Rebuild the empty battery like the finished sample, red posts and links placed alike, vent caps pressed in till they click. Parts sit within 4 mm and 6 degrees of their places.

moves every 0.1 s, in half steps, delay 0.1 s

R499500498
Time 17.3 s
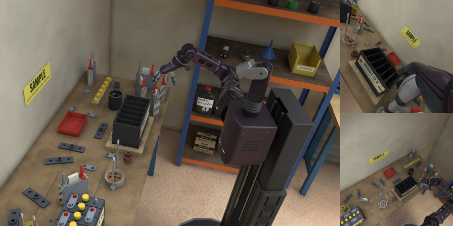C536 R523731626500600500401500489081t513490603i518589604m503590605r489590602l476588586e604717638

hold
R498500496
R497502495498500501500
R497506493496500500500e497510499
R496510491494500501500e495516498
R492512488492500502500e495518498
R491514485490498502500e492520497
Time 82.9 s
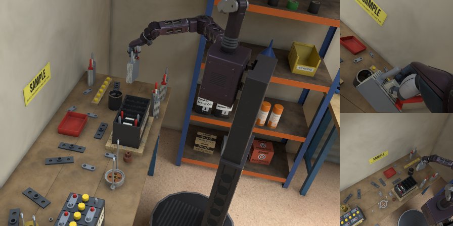C536 R479730683500600500401500515006t514531604i518550606m504549605r490548602l477545592e568676691

R504492498500500500500
hold
R503490496
hold
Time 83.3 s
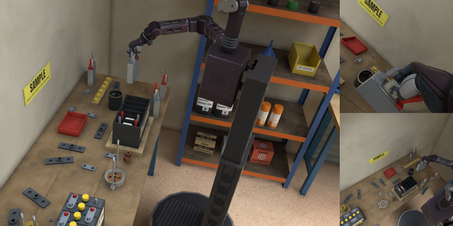C536 R479730683500600500401500514006t513531604i518550606m504549605r490548602l477545592e568676691

hold
R502490495
R504490494
hold
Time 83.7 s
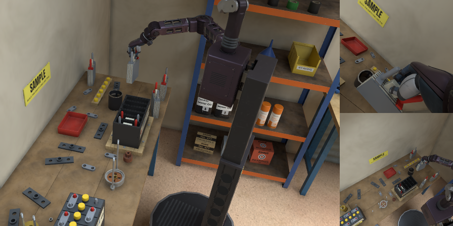C536 R479730682500600500401500514006t513531604i518550606m504549605r490548602l477545592e568676691

hold
hold
R498484472500484500500
R494480450500468500500
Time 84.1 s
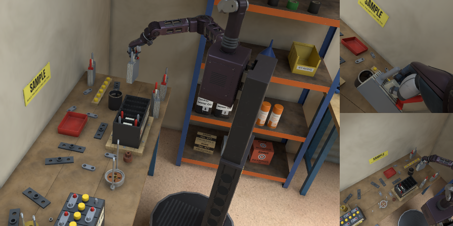C536 R480730682500600500401500514006t513531604i518550606m504549605r490548602l477545592e568676691

R491476434500458500500
R494478435500458500500
R495478434500458500500
R499480436500458500500e484494494
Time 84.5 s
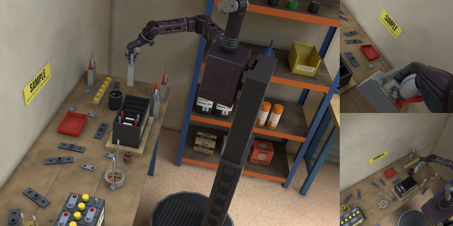C536 R478727671500600500401500486006t513531604i518549606m504549605r489548603l477545592e566675690

R499482436500458500500e479496492
R501482436498458501500e476496491
R502482433498456501500e478500491
R503482435500458500500e475502490
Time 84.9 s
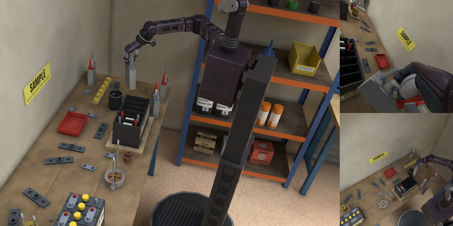C536 R477726659500600500409500459006t513531604i518549606m504549605r489548603l477545592e562675689

R505484436500458500500e473500489
R507486435500458500500
R510482436500458500500
R511484433500458500500
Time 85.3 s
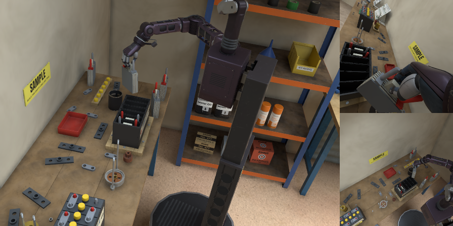C536 R478724647500600500424500435006t513531604i518549605m504549605r489548603l477545592e557675687

R513488434500458500500
R514488436500458500500
R515488438500458500500
R517490437500458500500
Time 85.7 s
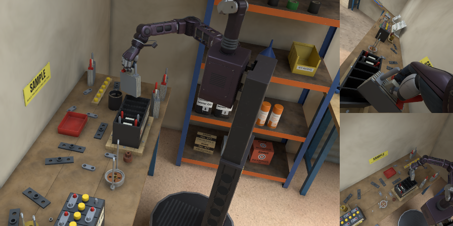C536 R480723635500600500446500416006t513531604i518549606m504549605r489548603l477545592e551677684

R519490436500458500500
R521492437500458500500e470502479
R520494440500458500500e469500477
R520500444500460500500e468504475
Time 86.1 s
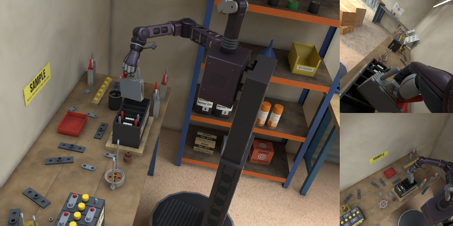C536 R483723623500600500472500404006t513531604i518549605m504549605r489548603l477545592e546678680

R520504453500466500500t501534480m500489494e475510479
R517506461500472500500e481510483
R513504472500480500500e484508485
R510504480500486500500e489502490
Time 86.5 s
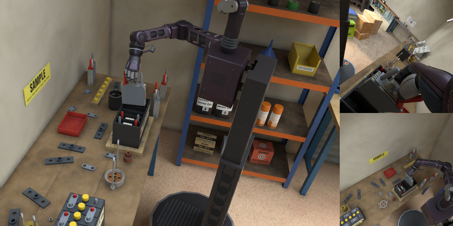C536 R486725615500600500494500400006t513531604i518549605m504549605r489548603l477545592e541680675

R506502489
R504498494
hold
R503492496
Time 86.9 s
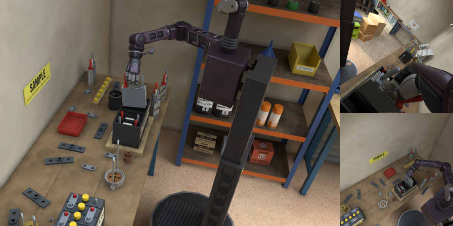C536 R487727614500600500498500400006t513531604i518549605m504549605r489548603l477545592e539681674

hold
hold
hold
hold
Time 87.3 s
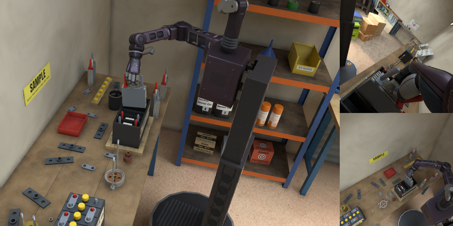C536 R487727614500600500498500400006t513531604i518549605m504549605r489548603l477545592e539681674

R502492499
hold
hold
R503492496
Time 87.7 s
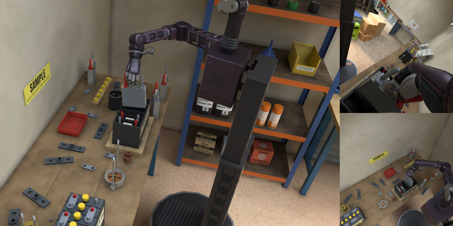C536 R487727614500600499498499400006t513531604i518549605m504549605r489548603l477545592e539681674

hold
hold
R497494495502504499500
R497496493502510499500
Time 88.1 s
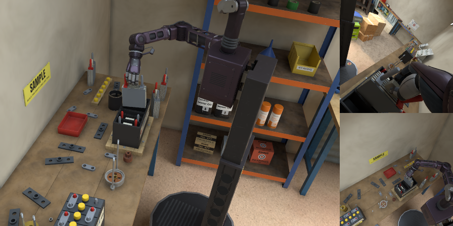C536 R487727614500600500498500400006t513531604i518549605m504549605r489548603l477545592e539681674

R498500492t502534480i498477488
R506504495501506502500
R507510497
R505514497
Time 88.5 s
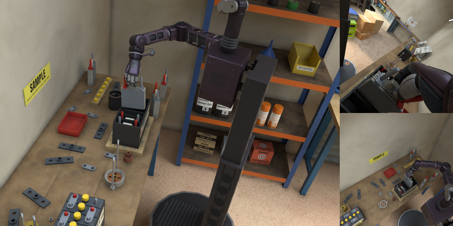C536 R487729613500600500493500400006t513531604i518549605m504549605r489548603l477545592e539682674

R496512497
R492506497
R492500497
R493498499
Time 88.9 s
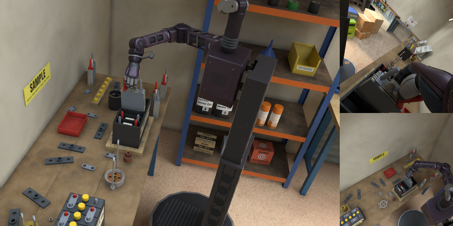C536 R486732613500600500493500400006t513531604i518549605m504549605r489548603l477545592e539684674

R495498498
R498500496
R501508497
R503514496
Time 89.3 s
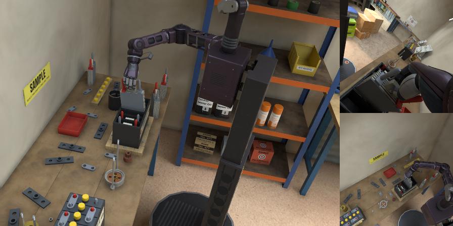C536 R485734613500600500493500400006t513531604i518549605m504549605r489548603l477545592e539685673

R503510496
hold
hold
R510500498
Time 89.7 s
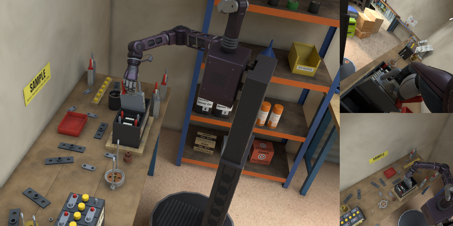C536 R485737613500600500493500400006t513531604i518549605m504549605r489548603l477545592e539686673

R519510498
R524528500
R522544501e514520507
R517562499e508530498
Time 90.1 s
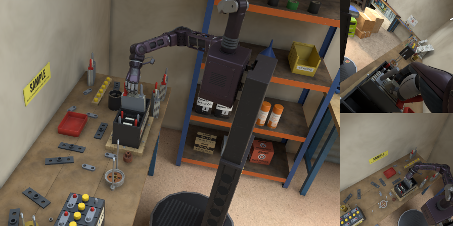C536 R488741614500600500493500400006t513531604i518549605m504549605r490548602l477545592e541688674

R512572497e505538491
R509576496t503534480r500497499e503540488
R507570497e499538485
R504556498e498530486
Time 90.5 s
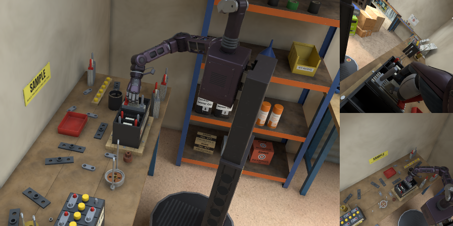C536 R490756614500600500493500400006t513531604i518549605m503549605r489548602l477545592e542695673

R504538498e499522489
R502516499e497510493
Re499502498
hold
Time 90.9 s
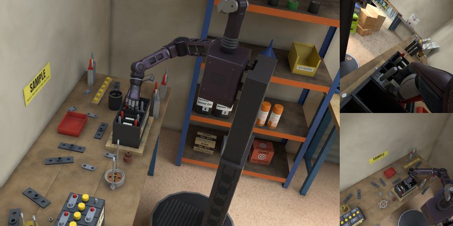C536 R490764614500600500493500400006t513531604i518549605m504549605r489548602l477545592e542700670

hold
Rt502528486i498480490m500491495
Rt501523490i498482492m500492496r500498500
Rt500520492i498484493m500493497r500499500
Rt500518493i499486494m501494497
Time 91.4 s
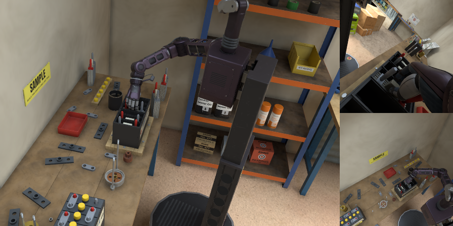C536 R490764614500600500493500400007t513530604i518549605m503549605r489548603l477545592e542700670

Rt500516494i499487495m501495498r500498500
R503494496t500515494
R503506496t503509496i500495498m500499500r501497499l500498500
Rt502497503i501501502m500499502r501495499
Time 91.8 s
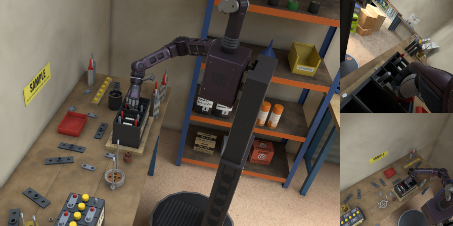C536 R490763614500600500493500400000t511538602i517543603m504545603r489547603l477545592e542700671

Ri501500502
Rt501499502i500498501m500498501
Rt501501500i500498500m500499500
Rt501509497i499495498m500498499
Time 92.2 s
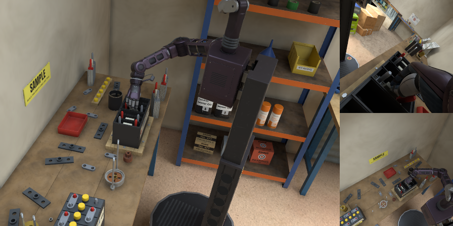C536 R490764614500600500493500400000t512535604i518544606m504544605r490542602l477544592e542701670

Rt502515494i499492496m500496498
Rt502511496i499494497m500497499
Rt501503499i500498499m500499500
R501490497t501500500i500499500m500501500r499502500l500502500
R501474497t501494500i500504500m500505500r499506501l499506500
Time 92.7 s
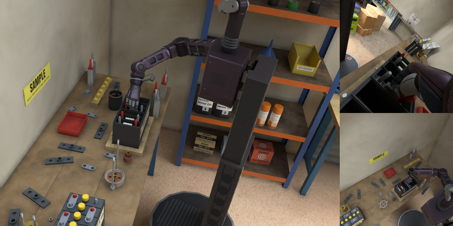C536 R490764614500600500493500400000t512538604i518544605m503543605r490542602l477544592e542701670

R501454497t501489500i500508500m500509500r500510500l500508500
R501442497t501491501m500507501r500505500l500506500
R506446513500508500500t500488501i500511500m500510500r500510500l500509500
R516458539500522500500t500490500i500509500m500509500r500509500l500507500
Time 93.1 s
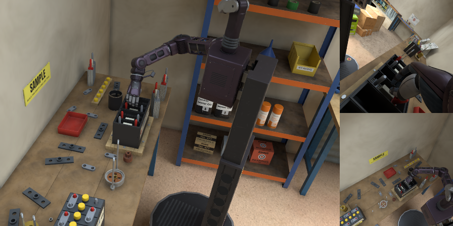C536 R490755614500600500493500400011t513528604i518551605m503551605r489550602l477551592e543696673

R527472562500534500500t500492500i500507500r500509500l500507500
R533482575500538500500r500505500l501506499e572476555
R535488579500540500500e577476552
R534492581500540500500l500503500e581480546
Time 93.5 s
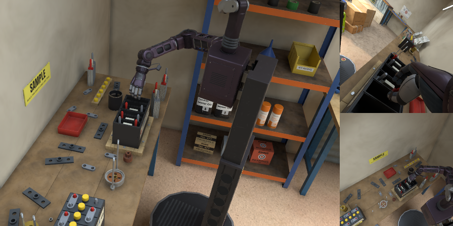C536 R494751624500600500474500403027t512520604i518559605m503559605r489559602l477559592e552692681

R536496581499542498500e580480540
R534496581499542498500e580480533
R534496581500542500500
R534496581500540500500
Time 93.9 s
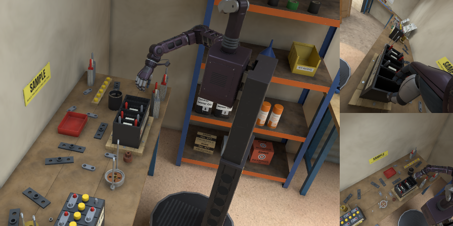C536 R501749641500600500448500415028t512519604i518559605m503560605r489560602l477562592e568688689

R536498581500540500500
R534500581502540499500
R534500581502540499500
R535500583500542500500
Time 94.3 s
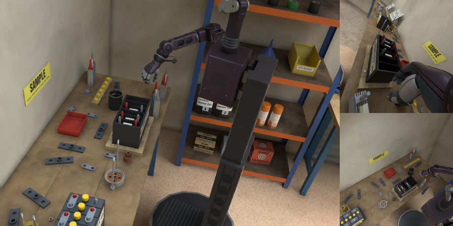C536 R507749657500600500427500432028t512519604i518559605m503560605r489560602l477562592e583685693

R534500581500542500500
R534502581500542500500
R534502581502540499500
R534504581502540499500
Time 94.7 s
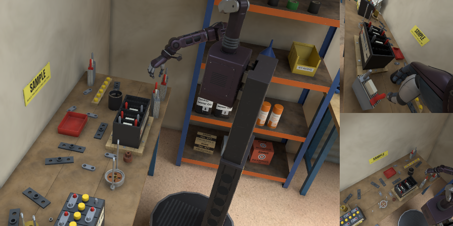C536 R514749674500600500411500455028t512519604i518559605m503560605r489560602l477562592e595683694

R534504581500540500500
R532506582500542500500
R533508580500542500500
R532510578502540499500
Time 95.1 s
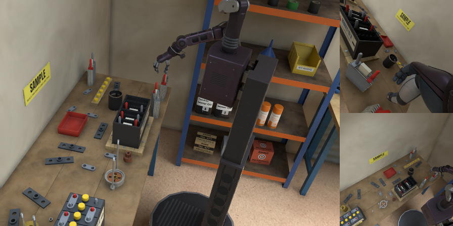C536 R520750690500600499402500481028t512519604i518559605m503560605r489560602l477562592e604680693

R528512569502536499500
R521516554502530499500
R514518535500520500500
R507516514
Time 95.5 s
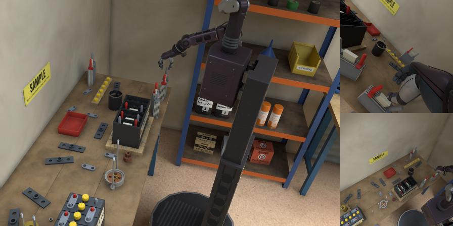C536 R526753704500600500400500506028t512519604i518559605m503560605r489560602l477562592e607679692

R501512502
hold
R498502496
hold
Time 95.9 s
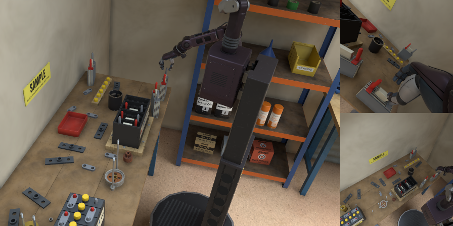C536 R527756706500600499400500510028t512519604i518559605m503560605r489560602l477562592e607680692

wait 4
R496500497
hold
hold
hold
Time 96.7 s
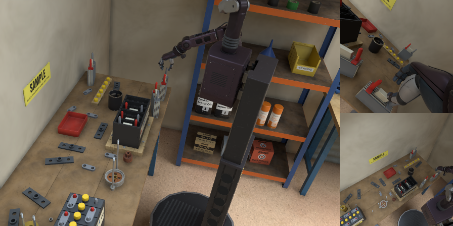C536 R526756706500600499400500509028t512519604i518559605m503560605r489560602l477562592e607680692

R501516497503502501500
R502534499
R502550499502502499500
R502552499e477514502
R501550497
